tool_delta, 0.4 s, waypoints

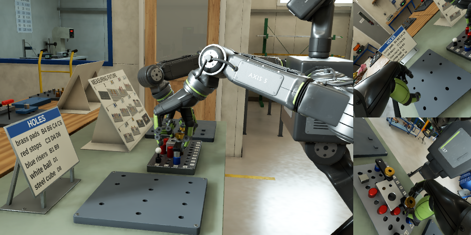R 17 313 1118, -1 100 0, 95 1 30, 35, tips 15 22 124, 24 72 125, 6 72 125, -10 40 66, -21 39 60. L -6 243 796, 0 100 0, 95 0 -32, 28, tips 15 -17 124, 15 -77 125, 6 -43 75, -10 -40 66, -22 -39 60. Base. Camera 399, 0 22 97, 100 -2 0

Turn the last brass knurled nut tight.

R500501499500500502490t500503500i500494500m500493500l500500500 L500500500500500500500t500500500i500499500m500500500r500500500l500500500 B500500500
